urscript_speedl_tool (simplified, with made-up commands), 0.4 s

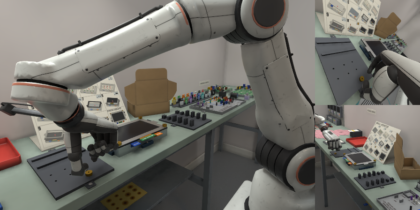R -195 300 473, 0 100 3, 22 -3 97, 14, tips 25 42 155, 25 92 157, 9 61 105, -14 57 94, -30 55 85. Base. Camera 339, 0 25 97, 100 2 0

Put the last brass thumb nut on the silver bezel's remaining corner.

speedl(in_tool([0.014, -0.001, 0.060, -0.02, -0.02, 0.00]), a=5)
rq_move(229)
set_thumb([0.000, 0.000, 0.000])
set_index([0.000, 0.000, 0.000])
set_middle([0.000, 0.000, 0.000])
set_ring([0.000, 0.000, 0.000])
set_little([0.000, 0.000, 0.000])
set_base([0.000, 0.000, 0.000])
